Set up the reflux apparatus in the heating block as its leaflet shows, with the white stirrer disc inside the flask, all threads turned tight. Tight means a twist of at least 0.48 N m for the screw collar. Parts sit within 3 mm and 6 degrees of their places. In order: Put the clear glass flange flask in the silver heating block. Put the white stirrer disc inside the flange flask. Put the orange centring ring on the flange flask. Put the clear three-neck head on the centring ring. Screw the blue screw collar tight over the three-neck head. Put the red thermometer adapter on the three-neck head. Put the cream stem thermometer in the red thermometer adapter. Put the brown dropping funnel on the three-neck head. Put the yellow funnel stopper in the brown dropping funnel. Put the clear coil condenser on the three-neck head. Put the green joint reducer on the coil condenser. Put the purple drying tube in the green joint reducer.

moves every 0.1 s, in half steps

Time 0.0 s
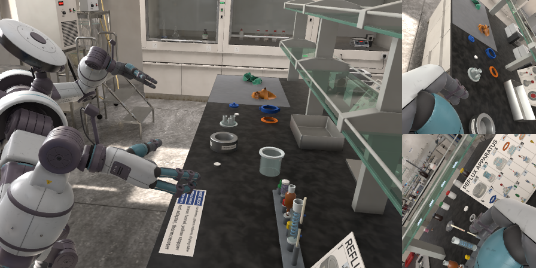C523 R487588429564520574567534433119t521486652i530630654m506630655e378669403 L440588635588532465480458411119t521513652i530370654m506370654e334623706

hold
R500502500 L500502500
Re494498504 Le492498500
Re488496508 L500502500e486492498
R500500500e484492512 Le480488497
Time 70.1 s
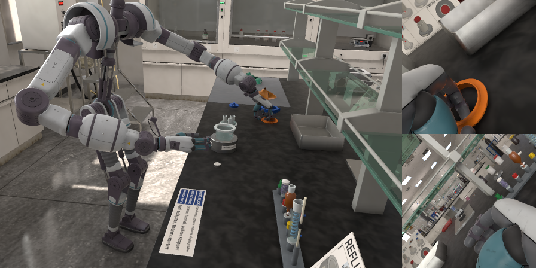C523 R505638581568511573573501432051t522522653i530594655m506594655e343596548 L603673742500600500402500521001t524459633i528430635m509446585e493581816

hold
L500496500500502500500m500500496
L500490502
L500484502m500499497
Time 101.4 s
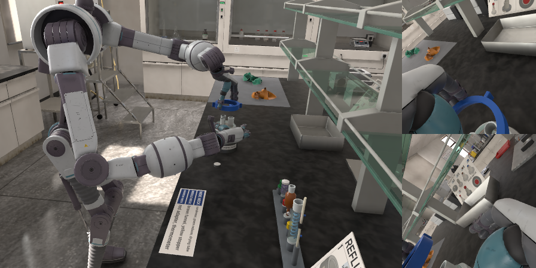C523 R538632603495508600599511504119t521486652i530628654m506630654e409638505 L536612633500600500443500418114t521514652i529377656m506381655e471564713

Lt498491502i500503501
hold
hold
hold
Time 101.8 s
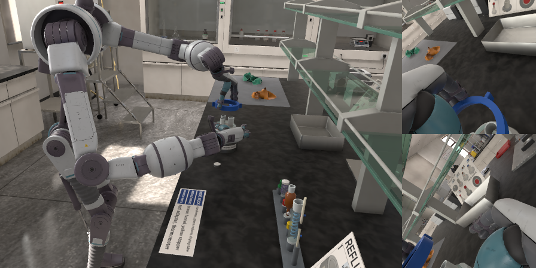C523 R538632604495508600599511504119t521486652i530628654m506630654e409638505 L536612633500600500444500417115t520514651i529377656m506381655e471564713

hold
E493498
E470494
E437488
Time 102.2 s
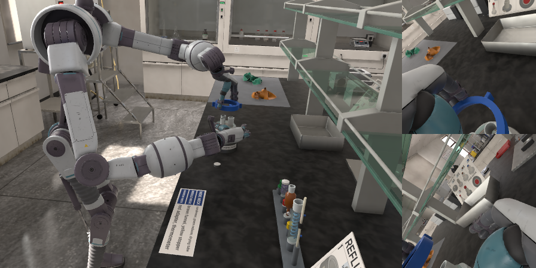C523 R538632603495508600599511504119t521486652i530628654m506630654e409638505 L536612633500600500444500417115t520514651i529377656m506381655e471564713

E406482
Lt500492503i500504501 E390479
E396480
E423486
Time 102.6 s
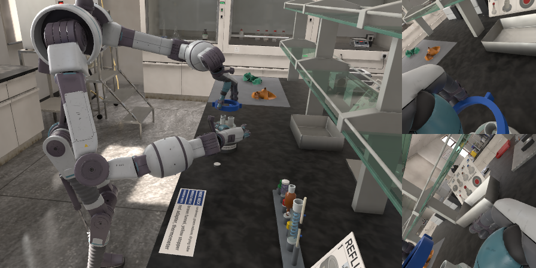C523 R538632603495508600599511504119t521486652i530628654m506630654e409638505 L536612633500600500444500417115t520515651i530378656m506381655e471564713

hold
hold
hold
hold
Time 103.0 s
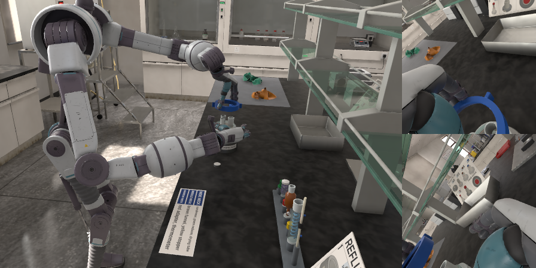C523 R538632604495508600599511504119t521486652i530628654m506630654e409638505 L536612633500600500444500417115t520515651i530378656m506381655e471564713

Lt501491503i499502501
hold
hold
R500506500 L500504500
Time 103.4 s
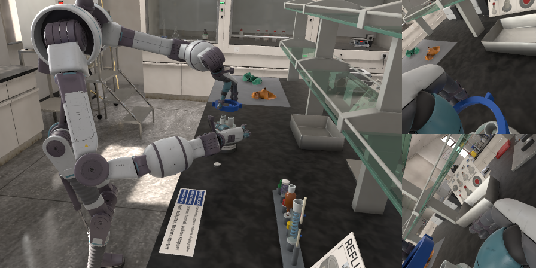C523 R538632604495508600599511504119t521486652i530628654m506630654e409638505 L536612633500600500444500417115t521515651i529377656m506381655e471564713

R500516500 L500512502e501492504
R500536502 L501526504e501484506
R503554504 L501536506e504476507
R503570504 L501538504e503478505
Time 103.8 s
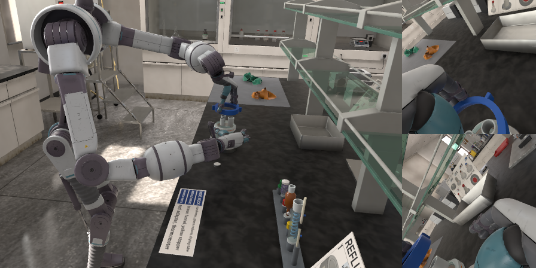C523 R538640604495508600599511505119t521486652i530628654m506630654e408640508 L536618633500600500444500417115t521515651i529377656m506381655e471561713

R503574504 L500532502e503482504
R502562502 L500514502e502488502
R500542502 L500504500e500494502
R498524502
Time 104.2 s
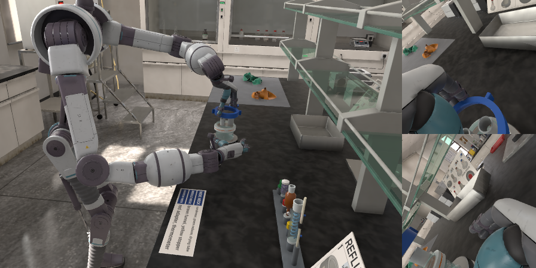C523 R538651604495508600599511505119t521486652i530628654m506630654e406643514 L536621634500600500444500417115t521515651i529377656m506381655e472559714

R500508502 L500500500
R500502500
hold
hold
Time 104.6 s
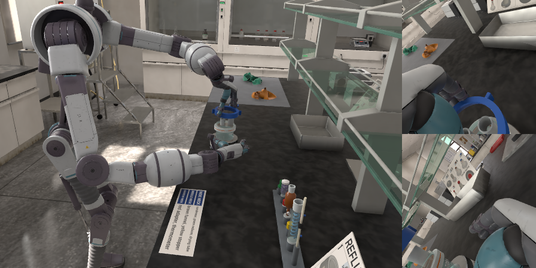C523 R538652605495508600599511504119t521486652i530628654m506630654e406643515 L536621634500600500444500417115t521515651i529377656m506381655e472559714

Rt500504502m500511498
hold
Rm500511497
Rm500510497
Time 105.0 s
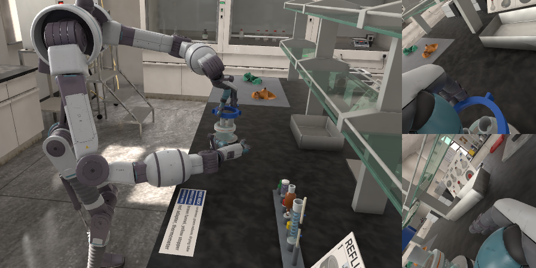C523 R538652605495508600599511504119t521490653i530628654m506642652e406643515 L536621634500600500444500417115t521515651i529377656m506381655e472559714

Rm500510496
Rm500510496
Rm500510496
Rm500510496
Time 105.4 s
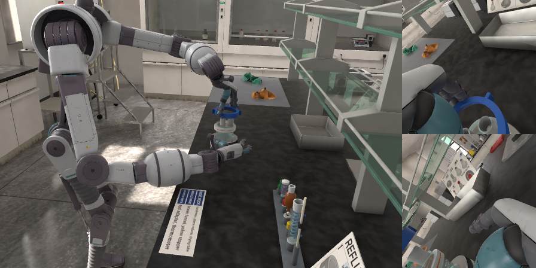C523 R538652605495508600599511504119t521490653i530628654m506656647e406643515 L536621634500600500444500417115t521515651i529377656m506381655e472559714

Rm500508496
Rm500506497
Rm500504498
Rm500503499
Rm500503499
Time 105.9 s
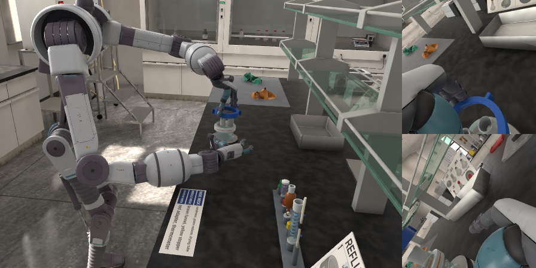C523 R538652605495508600599511504119t521490653i530628654m506664643e406643515 L536621634500600500444500417115t521515651i529377656m506381655e472559714

R499500504 L498504502498500498500
R498502513m500502499 L495512507497500495500e493494514
R496502529500498498500m500502499 L492522510495500493500e494486520
R494502550m500502499 L494530511495500493500e493486518
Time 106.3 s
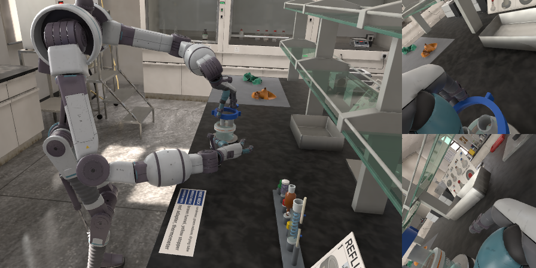C523 R538652607494508599599510505119t521490653i530628654m506667642e406643516 L536623634503600498444500417115t521515651i529377656m506381655e471558716

R492506563m500502500 L496542509e494504511
R494504564 L499544504e494516501
R496504560m500502499 L500542500e497522496
R497504556498500500500m500503498 L500534498e497518496
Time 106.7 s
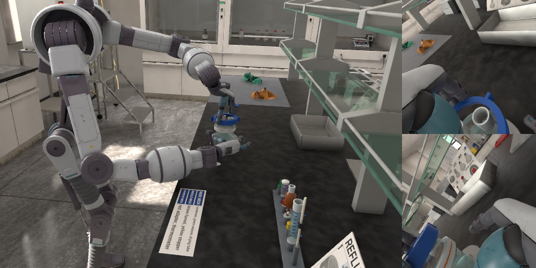C523 R537653619494509599599510505119t521490653i530628654m506669641e408645522 L535632636504600497444500417115t521515651i529377656m506381655e470560717

R496506550 L500524498e498512498
R497502535
R496502521m501502500
R498502509500500500500
